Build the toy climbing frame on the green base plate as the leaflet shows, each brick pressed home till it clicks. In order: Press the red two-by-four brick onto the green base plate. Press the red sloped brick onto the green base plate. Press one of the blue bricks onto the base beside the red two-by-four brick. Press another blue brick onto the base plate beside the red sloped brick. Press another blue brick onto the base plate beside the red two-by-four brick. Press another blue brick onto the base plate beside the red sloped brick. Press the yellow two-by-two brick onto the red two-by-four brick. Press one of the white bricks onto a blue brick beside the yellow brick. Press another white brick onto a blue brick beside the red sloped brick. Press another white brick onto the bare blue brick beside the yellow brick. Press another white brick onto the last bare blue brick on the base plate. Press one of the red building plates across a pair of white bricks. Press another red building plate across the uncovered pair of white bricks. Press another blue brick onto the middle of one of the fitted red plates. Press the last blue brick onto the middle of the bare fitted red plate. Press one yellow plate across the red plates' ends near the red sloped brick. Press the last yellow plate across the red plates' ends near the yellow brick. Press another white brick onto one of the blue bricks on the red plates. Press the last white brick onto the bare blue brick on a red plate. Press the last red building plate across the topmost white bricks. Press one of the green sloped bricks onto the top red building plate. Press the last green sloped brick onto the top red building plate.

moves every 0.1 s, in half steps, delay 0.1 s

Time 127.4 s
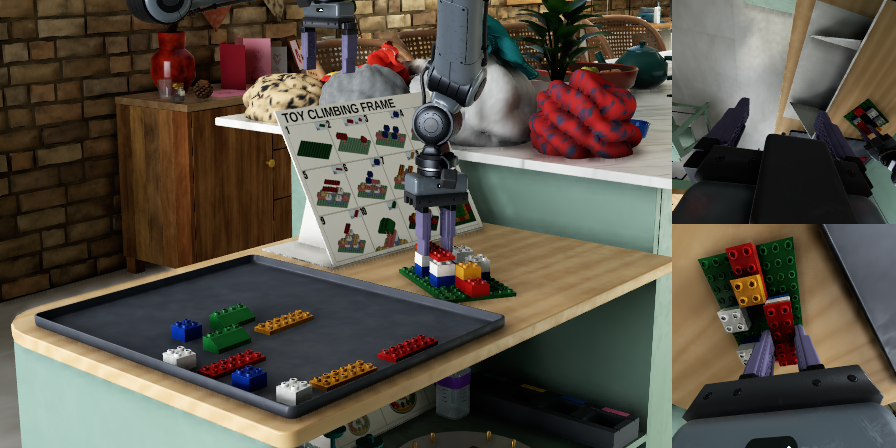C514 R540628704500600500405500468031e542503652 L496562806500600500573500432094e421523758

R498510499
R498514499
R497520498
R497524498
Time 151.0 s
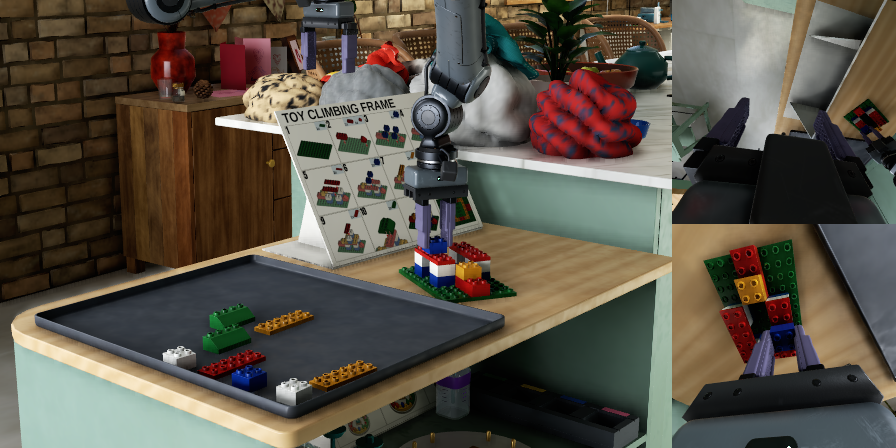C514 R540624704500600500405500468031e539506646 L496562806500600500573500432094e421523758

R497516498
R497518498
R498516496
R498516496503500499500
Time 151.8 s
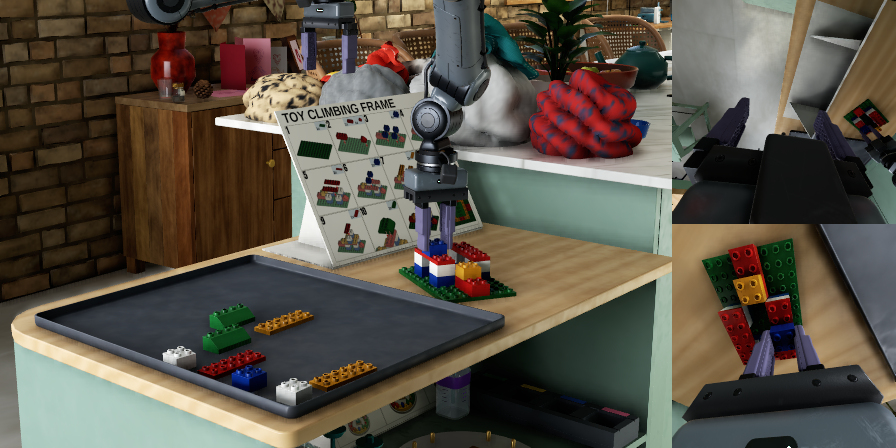C514 R540625704500600500405500468031e539507646 L496562806500600500574500432094e421523758

hold
hold
R500500500500500500518
hold
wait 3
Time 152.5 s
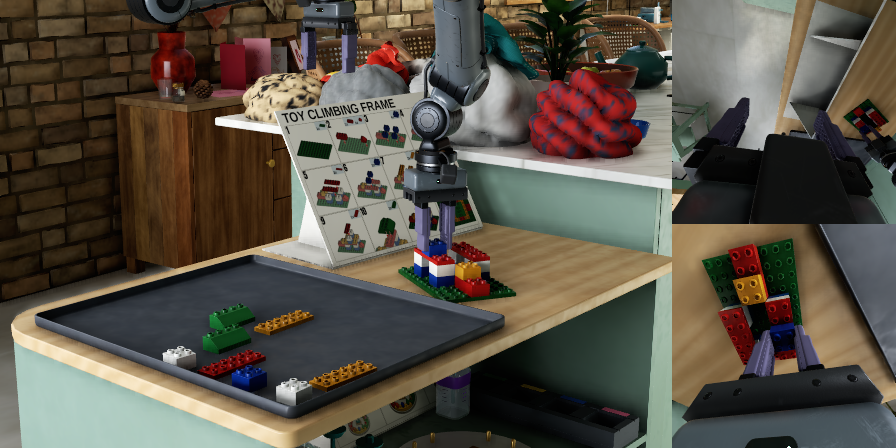C514 R540625704500600500405500468040e539507646 L496562806500600500573500432094e421523758

hold
R501492498
R501476498
R489468481500506500500
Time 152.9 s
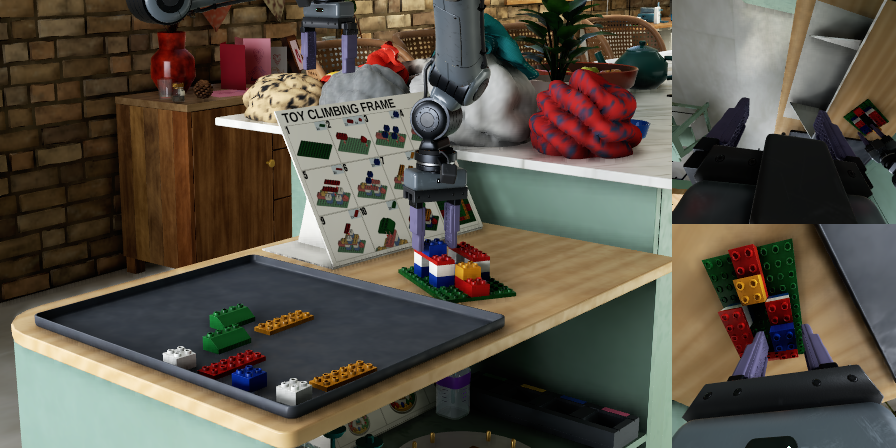C514 R540624703500600500405500468049e540506644 L496562806500600500573500432094e421523758

R468472444500514500500
R450482416499520502500e504476426
R444490407500522500500
R445494410500522500500
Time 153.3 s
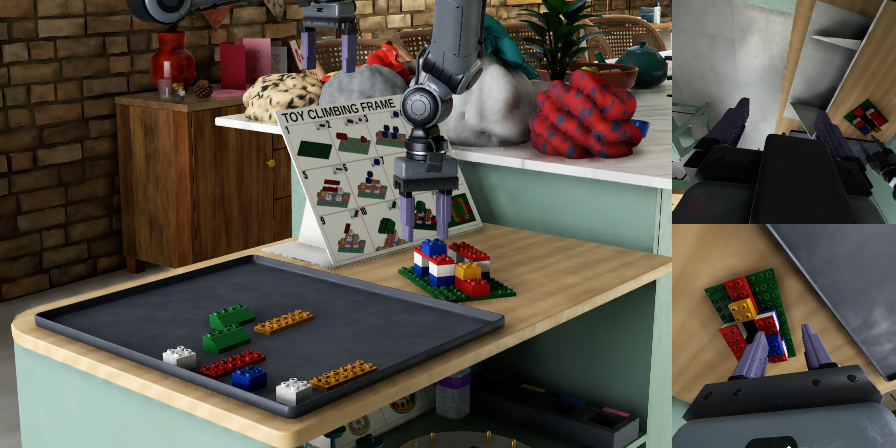C514 R532618690500600500402500479049e541501629 L496562806500600500573500432094e421523758

R444496407500524500500
R446498408500524500500
R444500407500522500500
R444502407500522500500
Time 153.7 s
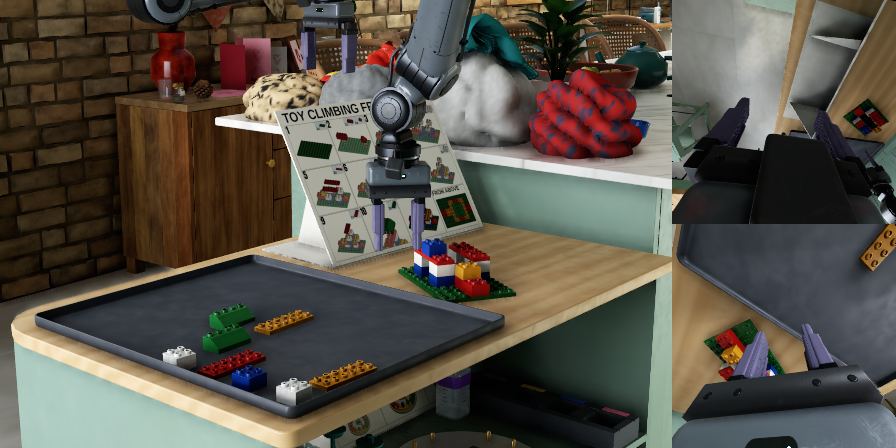C514 R520617669500600500400500497049e538495614 L496562806500600500573500432094e421523758

R444504407502524501500
R446504408502524501500e489472459
R444504407500524500500
R446506408500522500500
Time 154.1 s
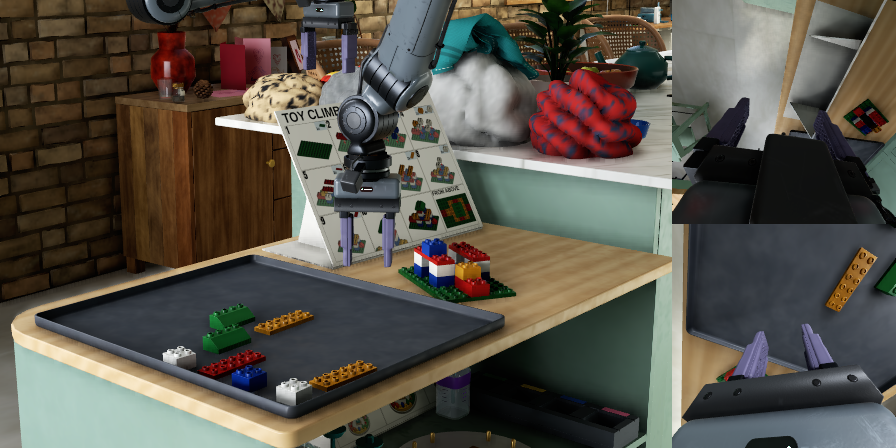C514 R507618648500600500401500516049e535489604 L496562806500600500573500432094e421523758

R444508407500522500500
R444506407500524500500
R444508407500524500500
R446510408500522500500
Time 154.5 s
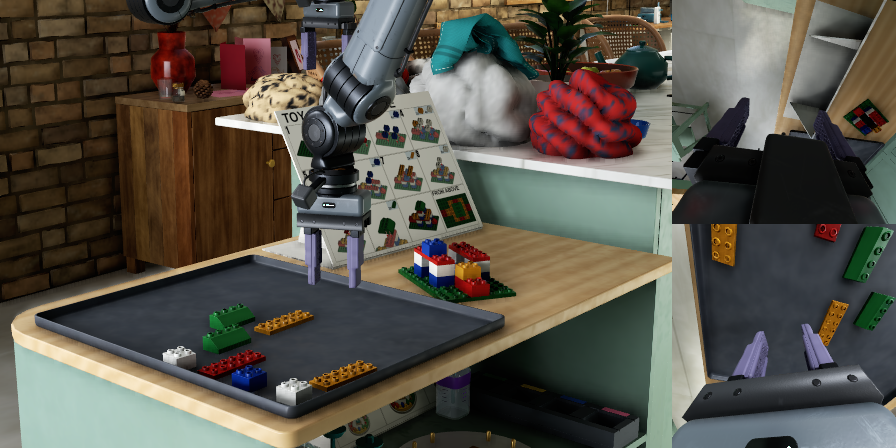C514 R495619627500600500406500533049e530487597 L496562806500600500573500432094e421523758

R445512410500522500500
R446514408500524500500
R444514407500524500500e468518486
R446518408500524500500
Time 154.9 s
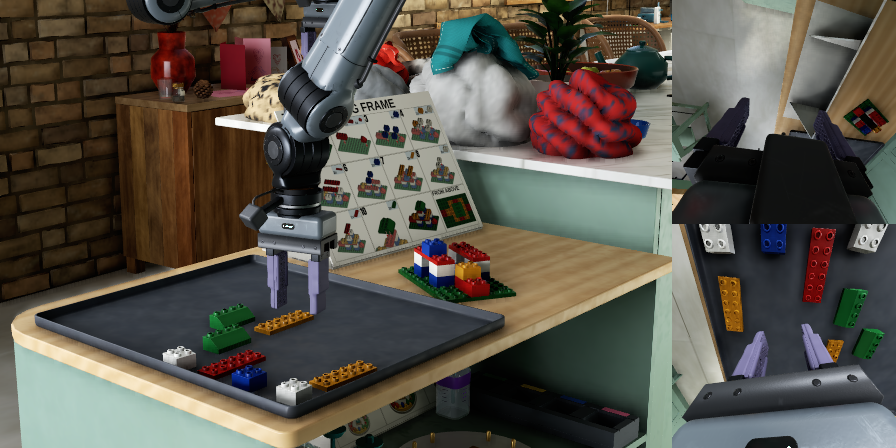C514 R483622607500600500413500550049e523489593 L496562806500600500574500432094e421523758

R447524411500522500500
R453528423500520500500
R466532446500516500500
R481528471500510500500
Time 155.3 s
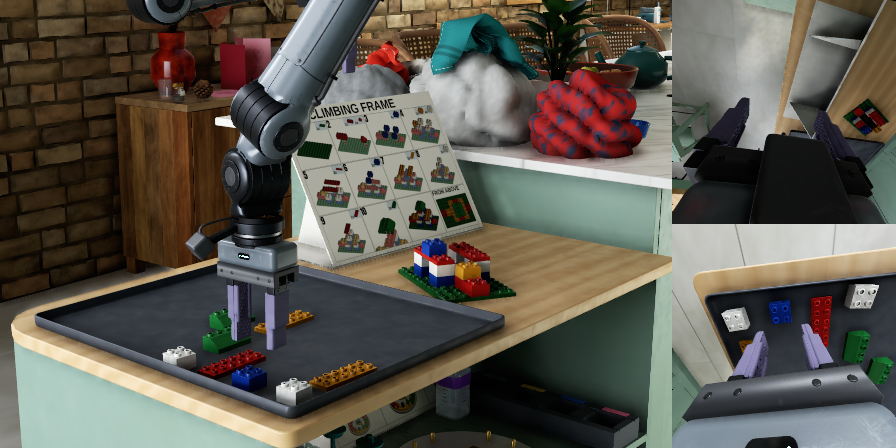C514 R473627590500600500422500562049e515494590 L496562806500600500573500432094e421523758

R493516488
hold
hold
hold
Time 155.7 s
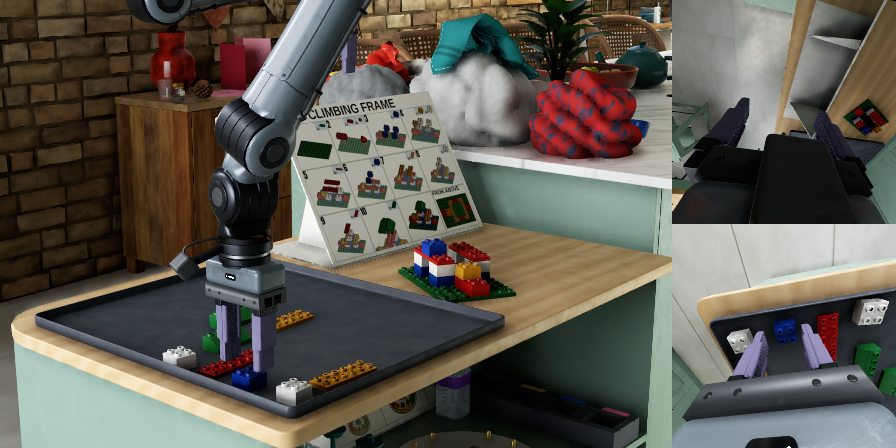C514 R470631586500600500425500566049e511497590 L496562806500600500573500432094e421523758

hold
R501506503
R501514506
R502520508500498500500
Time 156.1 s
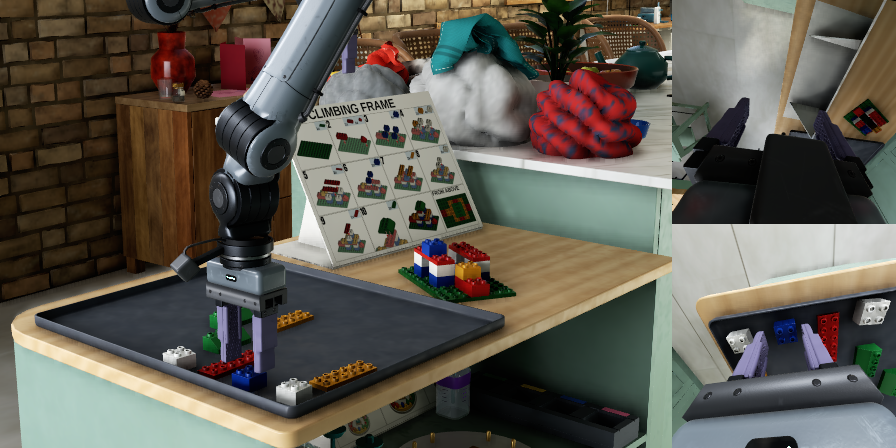C514 R470632586500600500425500566049e510498591 L496562806500600500573500432094e421523758

R502524504
R499520502
R500512500
R500506500
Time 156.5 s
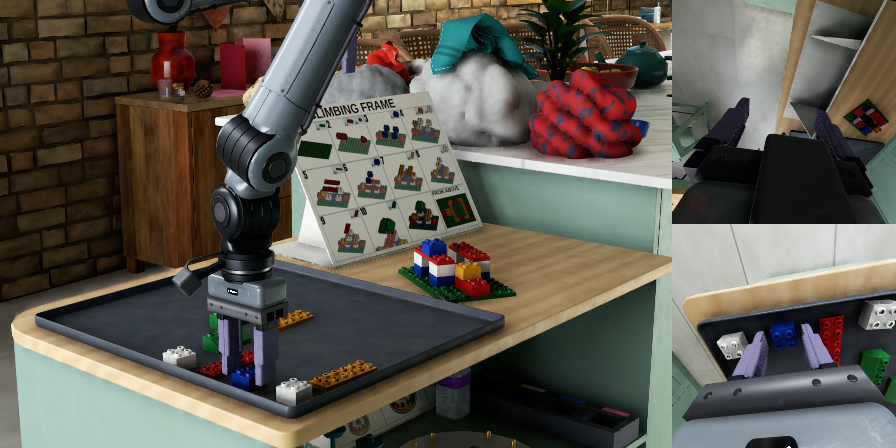C514 R470636587500600500424500565049e508501592 L496562806500600500573500432094e421523758

hold
R500500500
hold
R500500500500500500472
R500500500
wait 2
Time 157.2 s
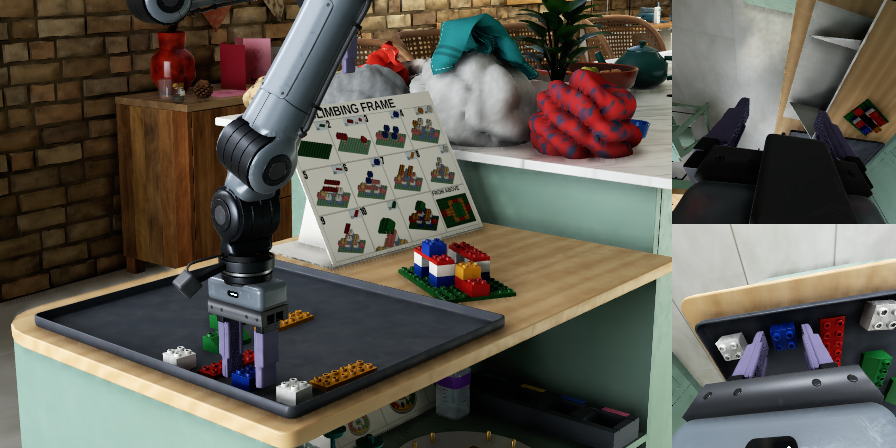C514 R471637587500600500424500565043e508501592 L496562806500600500573500432094e421523758

hold
hold
R500498500
R500484500
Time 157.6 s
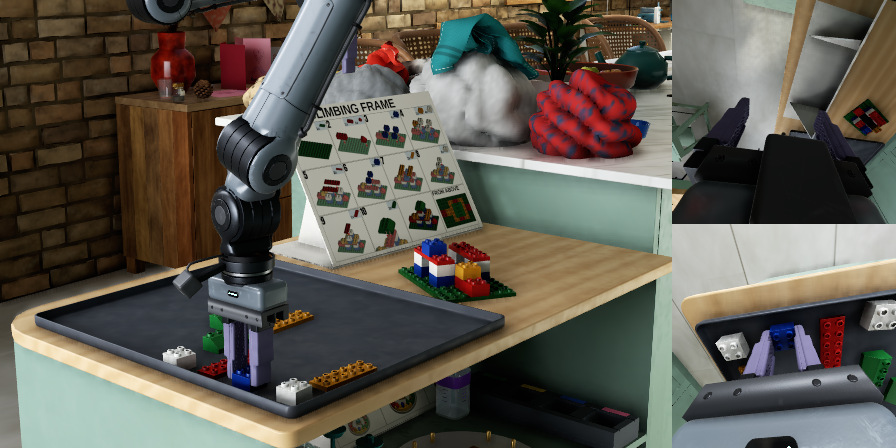C514 R471637587500600500424500565031e508501592 L496562806500600500573500432094e421523758

R502468504
R517456521500494500500
R531450543500488500500e554462502
R546458565500484500500
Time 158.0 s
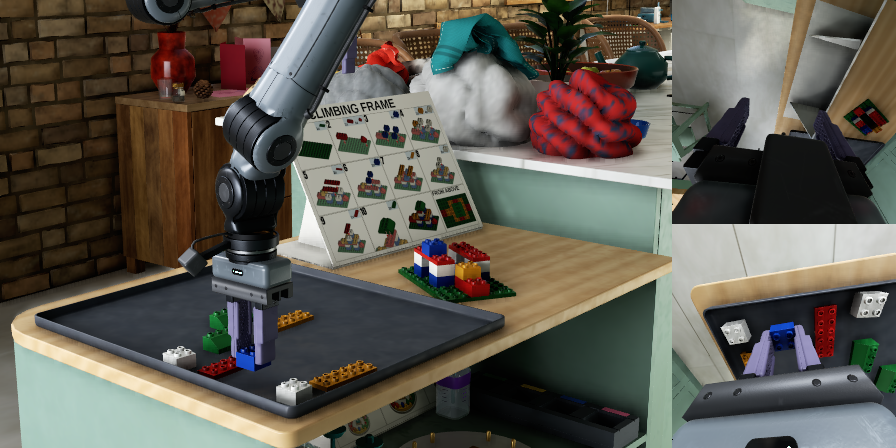C514 R473629590500600500422500562031e513496591 L496562806500600500573500432094e421523758

R553472579500480500500
R557480584500480500500
R557482584500480500500
R560486583502480501500
